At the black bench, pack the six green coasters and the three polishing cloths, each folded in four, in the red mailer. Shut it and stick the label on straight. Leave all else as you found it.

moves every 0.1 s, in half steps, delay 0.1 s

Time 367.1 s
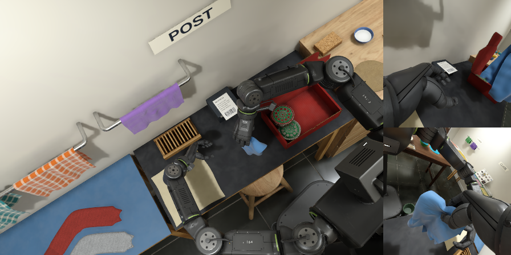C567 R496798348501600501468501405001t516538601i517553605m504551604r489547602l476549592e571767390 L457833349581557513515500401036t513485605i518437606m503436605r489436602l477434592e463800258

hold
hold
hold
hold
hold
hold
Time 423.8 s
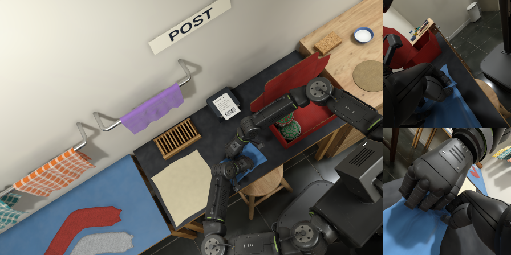C567 R480869352498600499418498442000t514535603i516549606m504547605r489542602l477544592e564798388 L492869336502600501419502442000t514464602i518450605m503452604r489455602l477454592e466813252

R503458500 L503458500
R503452500 L503452500l500501500
R504448498i497484494e502468504 L503448500
R504444498r500499500e502466504 L503444500
R503442500e505466504 L503444500m501506498e496484502
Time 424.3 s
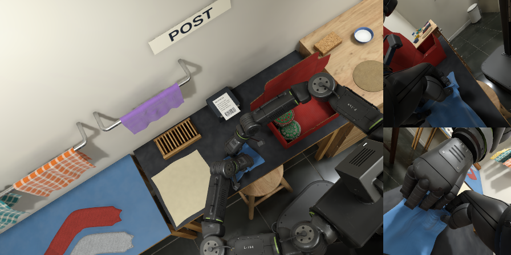C567 R480859352498600499418498442000t514536603i516549606m503546604r489542602l477543592e565793390 L492860336501600501419502442000t514464602i516450605m503452604r489456603l477455592e465809251

R503442500i501483493e505472504 L503442500e495478503
R502442501t502521489e503476503 L503444500
R503444500e506472502 L503444500t502480490i500515494
R503452500 L503452500
R503456500 L503458500
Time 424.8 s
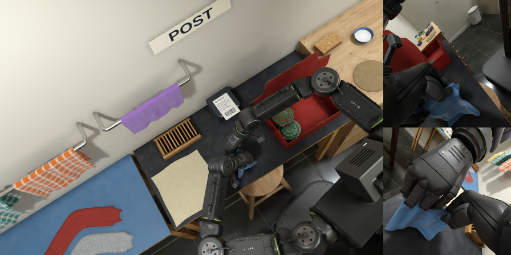C567 R480847352498600499418498442000t514536603i514549606m503545604r489541602l477543592e567785391 L492847336501600501419502442000t514464602i516450605m504453604r489456603l477455592e464804251

R503466500 L503466500
R503474500 L503474500
R503484500 L503484500
hold
L503496500
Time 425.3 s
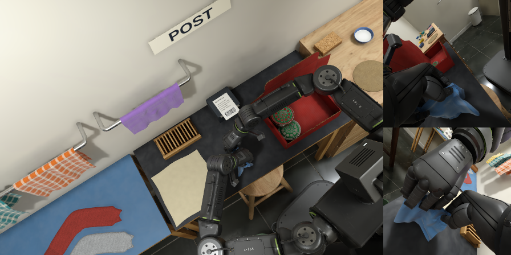C567 R480841352498600499418498442000t514536603i514549606m503545604r489541602l477543592e567782391 L492842336502600501419502442000t513464602i516450605m504453605r489456603l477455592e464802251

hold
hold
hold
hold
hold
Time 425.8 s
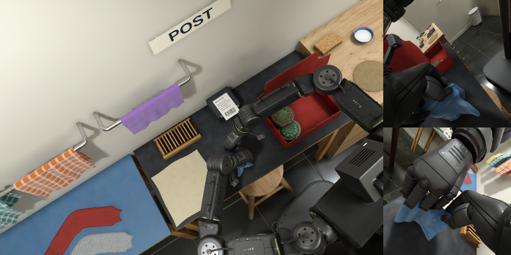C567 R480841352498600499418498442000t514536603i514549606m503545604r489541602l477543592e567782391 L492841336502600501419502442000t513464602i516450605m504453605r489456603l477455592e464802251

hold
hold
hold
hold
hold
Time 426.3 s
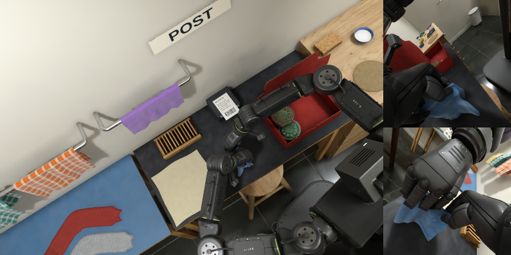C567 R480841352498600499418498442000t514536603i514549606m503545604r489541602l477543592e567782391 L492841336502600501419502442000t513464602i516450605m504453605r489456603l477455592e464802251

hold
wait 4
R510498506 L509498505
R519498511 L516498512500502500500
R528498519500502500500 L527496518
R534496524500504500500 L533496523500504500500
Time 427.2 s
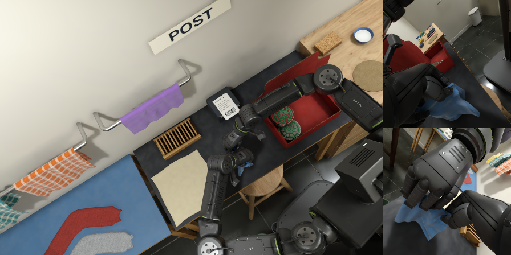C567 R481841352498600499418498442000t514536603i514549606m503545604r489541602l477543592e569782392 L492841336502600501419502442000t513464602i516450605m504453605r489456603l477455592e464802252

R539496528e531490522 L536496526
R540496530500504500500 L537496527500504500500
R542496531 L538494530502504501500
R542496531498504499500 L538494530502504501500
R542496531498504499500 L538496530500504500500
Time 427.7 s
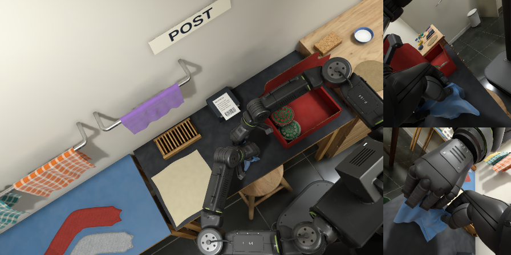C567 R489840358498600499417498445000t514536603i514549606m503545604r489541602l477543592e576779397 L500841342502600500417502445000t513464602i516450605m504453605r489456603l477455592e463803259

R542496531500504500500 L539496528500504500500
R542496531500504500500 L539496528500504500500e503500542
R542498531500504500500 L540496527502504501500e503496539
R543498530 L540496527
R542498528501504498500e542494515 L540496527500504500500
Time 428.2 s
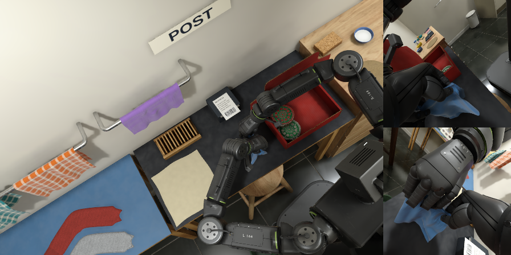C567 R497840365498600499415497447000t514536603i514549606m503545604r489541602l477543592e586779402 L507840349501600500415501447000t514464602i516450605m504453605r489456603l477455592e464803268

R543498527e541494514 L542498525
R543500527e544496514 L542500525
R543502527e544504514 L542502525
R543504527e542506513 L543502527
R544504525e545508512 L544504525
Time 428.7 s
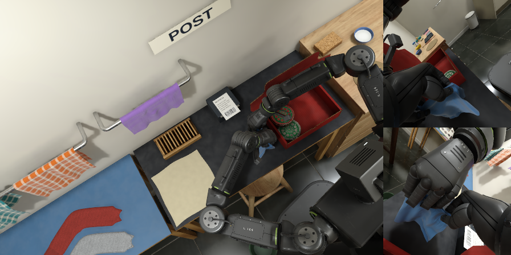C567 R506840371498600499414498449000t514536603i514549606m503545604r489541602l477543592e595778405 L516840354501600500414501449000t514464602i516450605m504453605r489456603l477455592e465803277

R543506527e543510511 L544506525
R544508525e545508510 L544508525
R543508527 L544508525
R543508524 L544508525
R543508524 L543508524
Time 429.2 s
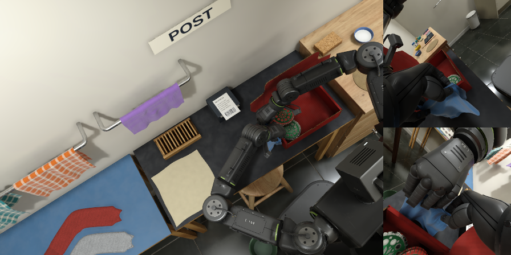C567 R516842377498600499414498449000t514536603i514549606m503545604r489541602l477543592e605779407 L525842360501600500414501449000t514464602i516450605m504453605r489456603l477455592e468804286

R543510524 L543510524
R543512524 L541510523
R541514523 L544512522
R541514523 L541514523503500500500
R541516523 L541516523
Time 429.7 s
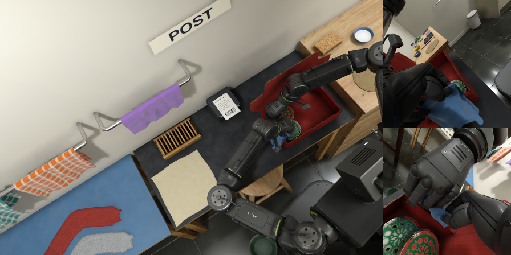C567 R525844383498600499414498449000t514536603i514549606m503545604r489541602l477543592e615782408 L535844366501600500414501449000t514464602i516450605m504453605r489456603l477455592e472806294

R540516521 L540516521
R537516519e535508499 L538516520
R532514518e525506498 L534514516
R527510515500500500500 L526510512
R521508510 L519508509
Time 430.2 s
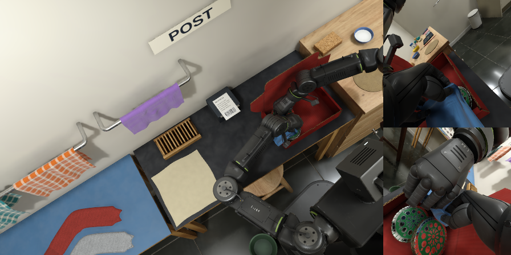C567 R533848388498600499414498449000t514536603i514549606m503545604r489541602l477543592e624785408 L543848371501600501414502449000t514464602i516450605m504453605r489456603l477455592e477808301

L512504505
hold
hold
hold
hold
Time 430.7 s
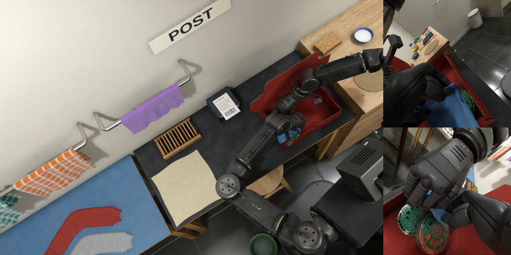C567 R536849389498600499414498449000t514536603i514549606m503545604r489541602l477543592e627786408 L546849373501600501414502449000t514464602i516450605m504453605r489456603l477455592e479809303

hold
L498498496
R498498496
hold
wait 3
R507504501 L507504501
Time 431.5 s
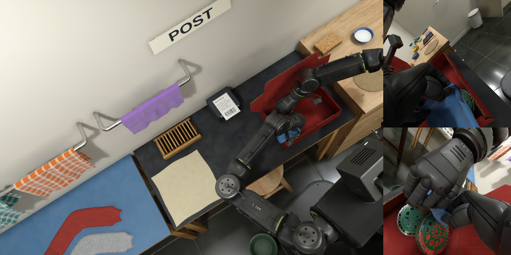C567 R536849389498600499414498449000t514536603i514549606m503545604r489541602l477543592e626785408 L545849372501600501414502449000t514464602i516450605m504453605r489456603l477455592e479809303

R513510506 L515508505
R524516512 L523514510e516500522
R530518518 L529518515
R534520519 L534520519
R535522520 L535522520
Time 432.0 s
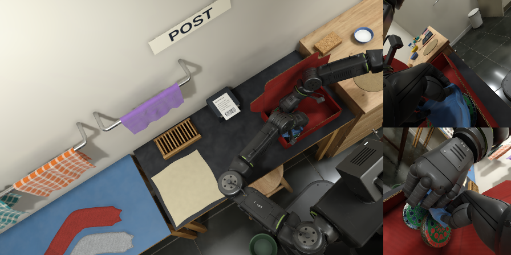C567 R540852392498600499414498449000t514536603i514549606m503545604r489541602l477543592e629787407 L549851375501600501414502449000t514464602i516450605m504453605r489456603l477455592e481809306

R537522519 L538522520
R538522520 L538522520
R538520520 L538520520
R538520520 L538520520
R538520520 L538520520
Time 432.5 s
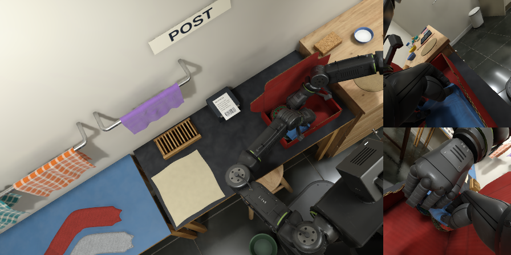C567 R548857397498600499414498449000t514536603i514549606m503545604r489541602l477543592e637790406 L558856380501600500414502449000t514464602i516450605m504453605r489456603l477455592e487812312

R540520521e525504493 L538518520
R538518523 L538518520
R538518523 L538518520
R537518521 L538520520
R538520520 L538520520
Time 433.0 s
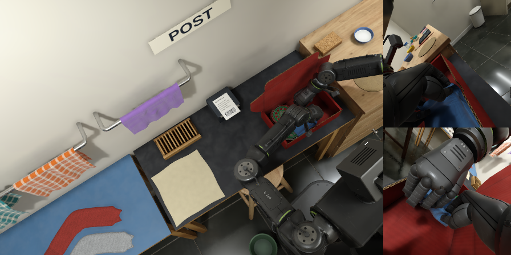C567 R556861402498600499414498449000t514536603i514549606m503545604r489541602l477543592e643792403 L566861385502600501414502449000t514464602i516450605m504453605r489456603l477455592e495814318

R534518519 L535518520
R531516516 L531516516
R524514512 L524512512
R518510510 L519508509
R512504505 L512504505
